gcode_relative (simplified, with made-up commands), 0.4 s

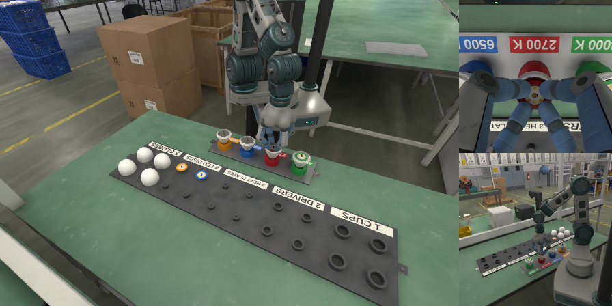R 333 -86 84, 0 0 -100, 97 23 0, 20, tips 0 -21 156, 19 0 155, 0 18 156, -19 0 155. Base. Camera 926 -265 575, -75 3 -66, 7 100 -3

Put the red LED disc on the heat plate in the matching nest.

G91 G1 X0.0 Y0.0 Z5.3 A0.0 B0.0 C0.0 S44.6
M100 (thumb) 0.0 -18.1 4.7
M100 (index) 22.1 0.0 6.4
M100 (middle) 0.0 25.1 6.7
M100 (ring) -23.2 0.0 6.6
